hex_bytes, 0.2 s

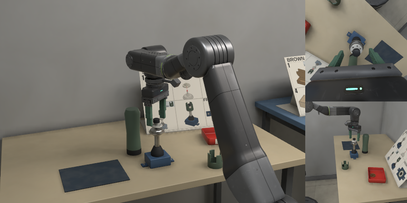R -1 469 1321, 1 100 0, -52 1 -85, 80. Base. Camera 645, -1 29 96, 100 3 0

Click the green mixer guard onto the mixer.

8058007CF7FF802772464800800800
